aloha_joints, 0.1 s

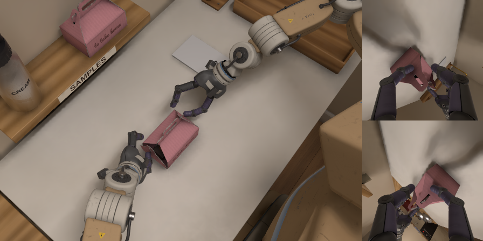R joints 107 28 -110 102 -30 -2 -47, 492 -26 92, 34 63 -70, -71 -31 -63, 33, tips 0 -25 146, 0 25 147. L joints 103 46 -105 108 -35 1 -59, 490 127 91, 36 -62 -70, 71 -30 63, 37, tips 0 26 146, 0 -27 147. Torso joints 374. Base. Camera 185 348 1003, 28 -34 -90, -75 -66 2
[1.805, 0.808, -1.824, 1.891, -0.611, 0.022, -1.022, 0.29, 0.000, 0.026, 0.146, 0.000, -0.027, 0.147, 1.861, 0.490, -1.914, 1.786, -0.517, -0.043, -0.826, 0.26, 0.000, -0.025, 0.146, 0.000, 0.025, 0.147, 0.374, 0.000, 0.000, 0.000]

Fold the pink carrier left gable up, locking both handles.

[1.801, 0.771, -1.810, 1.881, -0.617, 0.012, -0.978, 0.28, 0.000, 0.026, 0.146, 0.000, -0.025, 0.147, 1.861, 0.491, -1.914, 1.787, -0.517, -0.043, -0.826, 0.26, 0.000, -0.025, 0.146, 0.000, 0.025, 0.147, 0.374, 0.000, 0.000, 0.000]
